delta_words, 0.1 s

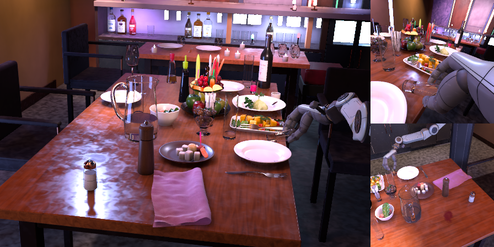R 390 590 1568, -50 85 17, -7 -24 97, 33, tips 20 29 148, 28 81 150, 5 82 149, -16 77 146. Camera 639, 1 34 94, 100 -4 0

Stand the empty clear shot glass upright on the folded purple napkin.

R left 4 up 25 near 3 tipright 5 close 15t501517496i500489497m500495499r500500500
